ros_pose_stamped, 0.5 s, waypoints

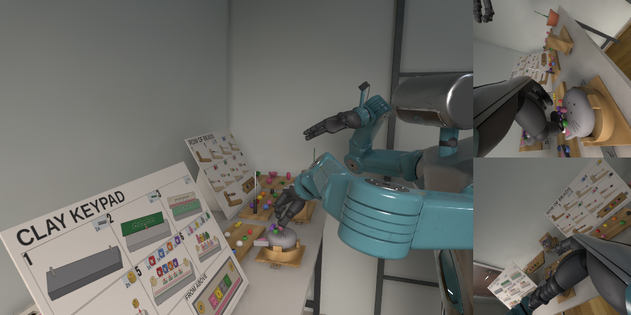R 478 -127 313, 30 95 -12, 86 -32 -39, 96, tips 15 -12 123, 21 106 124, 4 106 125. L 584 67 86, 53 4 -84, -30 94 -15, 8, tips 17 -30 106, 18 -63 108, 6 -43 74. Camera 451 915 408, 27 -95 -18, -96 -27 0
right_pose: {position: {x: 0.4778, y: -0.1267, z: 0.3127}, orientation: {x: -0.678, y: -0.313, z: -0.449, w: 0.491}}
right_gripper: {position: 0.0960}
right_thumb: {thumb_x: 0.0150, thumb_y: -0.0120, thumb_z: 0.1231}
right_index: {index_x: 0.0212, index_y: 0.1056, index_z: 0.1243}
right_middle: {middle_x: 0.0040, middle_y: 0.1063, middle_z: 0.1253}
left_pose: {position: {x: 0.5841, y: 0.0668, z: 0.0862}, orientation: {x: -0.167, y: 0.946, z: -0.028, w: 0.278}}
left_gripper: {position: 0.0078}
left_thumb: {thumb_x: 0.0174, thumb_y: -0.0305, thumb_z: 0.1061}
left_index: {index_x: 0.0176, index_y: -0.0634, index_z: 0.1081}
left_middle: {middle_x: 0.0061, middle_y: -0.0432, middle_z: 0.0739}

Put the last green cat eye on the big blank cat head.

right_pose: {position: {x: 0.4780, y: -0.1268, z: 0.3125}, orientation: {x: -0.678, y: -0.313, z: -0.449, w: 0.491}}
left_pose: {position: {x: 0.6512, y: 0.0497, z: 0.0735}, orientation: {x: -0.232, y: 0.936, z: 0.037, w: 0.262}}
left_gripper: {position: 0.0079}
left_thumb: {thumb_x: 0.0174, thumb_y: -0.0305, thumb_z: 0.1060}
left_index: {index_x: 0.0175, index_y: -0.0631, index_z: 0.1080}
left_middle: {middle_x: 0.0061, middle_y: -0.0434, middle_z: 0.0743}
